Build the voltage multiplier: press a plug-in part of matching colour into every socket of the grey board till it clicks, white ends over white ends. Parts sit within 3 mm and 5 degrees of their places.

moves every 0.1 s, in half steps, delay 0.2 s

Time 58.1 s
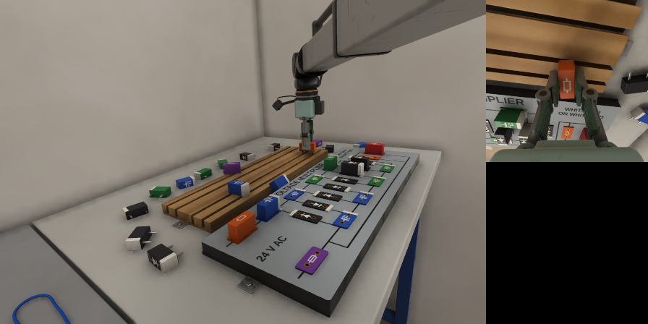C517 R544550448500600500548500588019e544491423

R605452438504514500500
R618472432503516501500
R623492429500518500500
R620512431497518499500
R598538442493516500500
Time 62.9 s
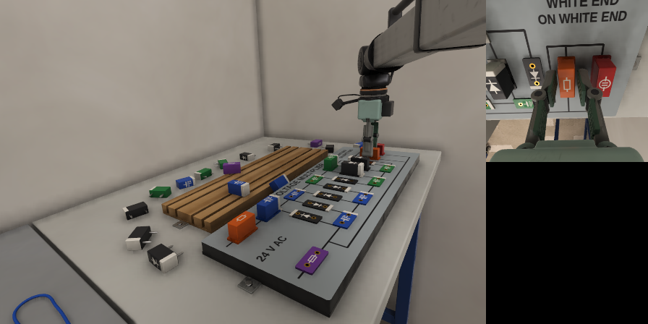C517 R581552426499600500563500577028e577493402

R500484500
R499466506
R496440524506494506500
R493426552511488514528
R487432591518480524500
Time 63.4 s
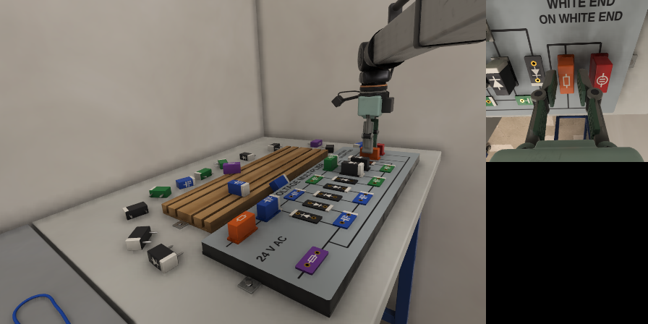C517 R581549427499600500563500577028e577491402

R481452626520472532500
R475480646521468537500
R472500650522468538500
R473522633520472535500
R475540610515478528500
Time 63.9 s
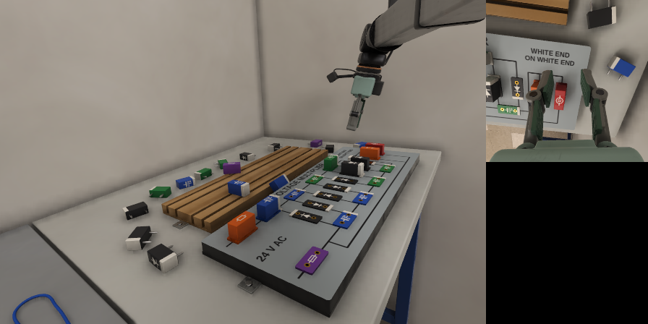C517 R577538450478597511548501588048e584482417

R481546571509486518500
R486542537
R491526513500498504500
hold
hold
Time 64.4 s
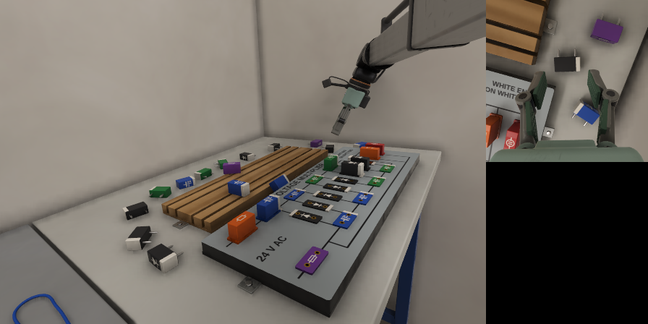C517 R573546469461591515536500593056e590492436

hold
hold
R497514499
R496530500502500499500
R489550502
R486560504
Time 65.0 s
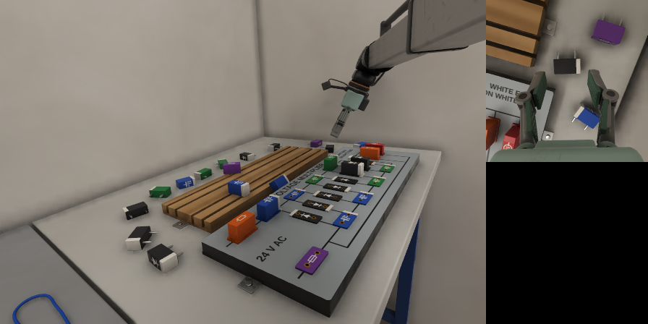C517 R572548469460591515536501593056e590494436

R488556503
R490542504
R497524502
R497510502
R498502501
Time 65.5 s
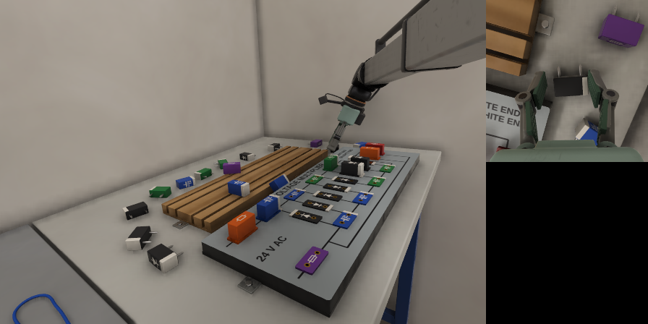C517 R570559470461591516536500593056e588503437

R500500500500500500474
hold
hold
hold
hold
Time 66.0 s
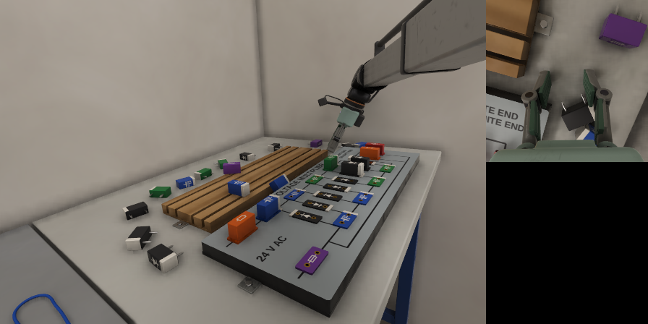C517 R570559470461591516536500593034e587505437

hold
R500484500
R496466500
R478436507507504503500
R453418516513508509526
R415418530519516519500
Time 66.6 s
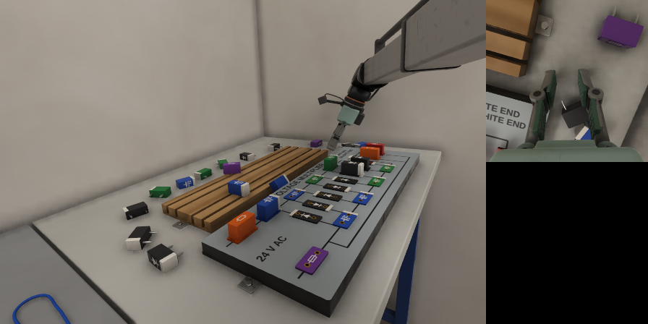C517 R570557470461591516536500593030e587503437

R382434542521524525500
R361460550519528530500
R357484555517528534500
R368508553510524531500
R388526548506520527500
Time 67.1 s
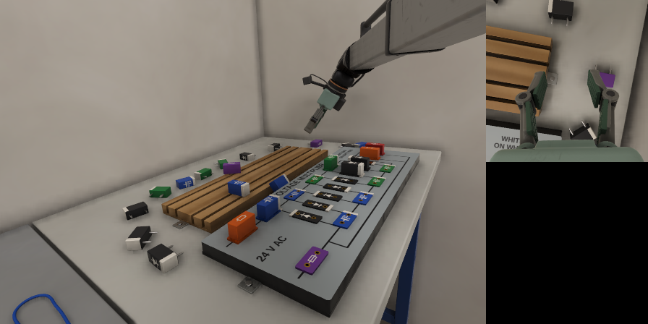C517 R551542477452582532548494587056e574493434

R423534535502512518500
R456534521
R483524511
hold
R498502501
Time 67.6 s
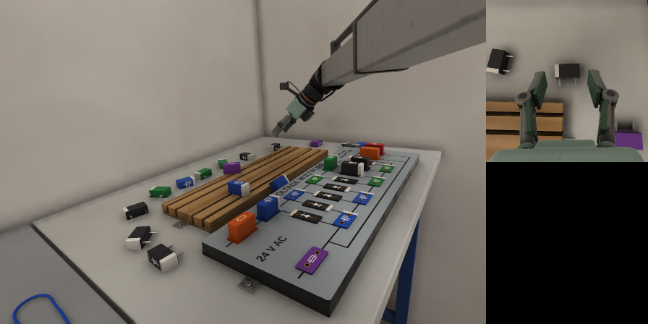C517 R529546486444571542560500580056e559503437

hold
hold
R496514505500498500500
R489530509500494500500
R484548515
R479554516
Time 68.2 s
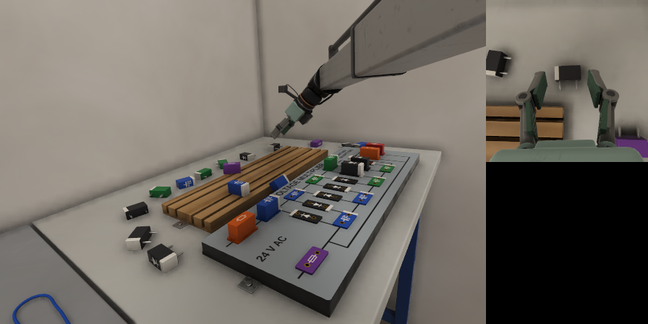C517 R528548487443571542560500580056e558505438

R483548514
R487536509
R493518504
R497508502
hold
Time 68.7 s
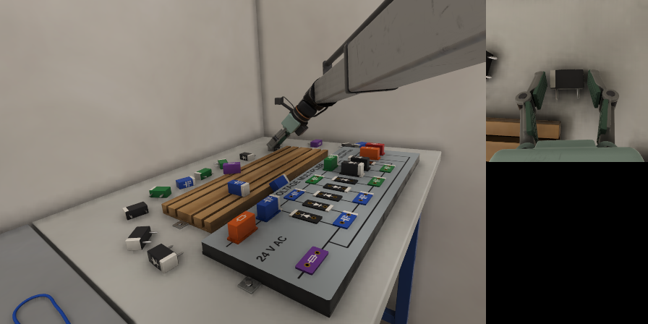C517 R524558490442571541558500582056e555514442

R500502500500500500474
hold
hold
hold
hold
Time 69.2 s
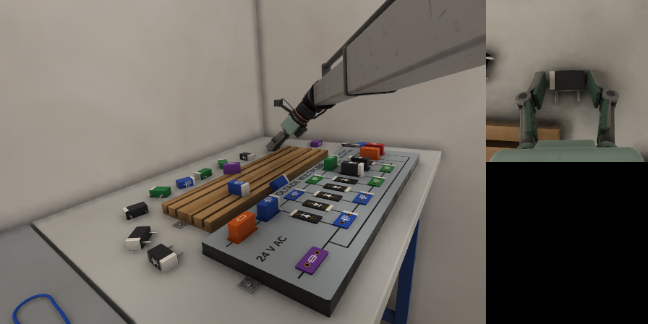C517 R524559490442571541558500582056e555515442

hold
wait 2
R500490500
R501478497500498500500
R501454487502492499500
R503436472503484498500
